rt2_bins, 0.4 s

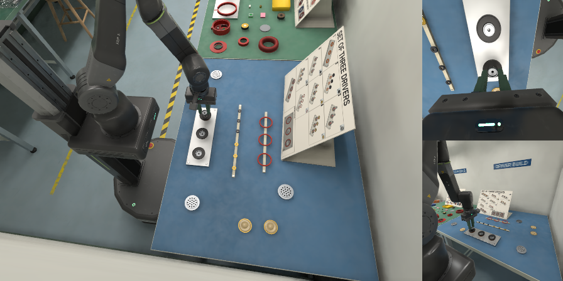R 377 95 55, 0 0 -100, -100 0 0, 23. Base. Camera 551 -449 840, -14 46 -88, 99 13 -9

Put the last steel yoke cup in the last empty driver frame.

0 129 128 125 128 128 128 216 128 128 128
